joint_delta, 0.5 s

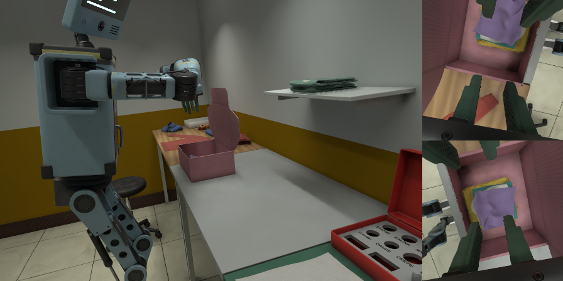R joints 90 1 -74 83 77 -94 -10, 433 99 307, 9 16 -98, 100 -1 8, 28. L joints 85 45 -68 113 85 -95 -26, 431 184 307, 10 -15 -98, -99 0 -11, 28. Torso joints 515. Base. Camera 156 -1178 466, 26 94 -24, 95 -29 -10

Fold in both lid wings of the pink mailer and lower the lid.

R500503501504500500501500 L502498500500500499503500 B508532500
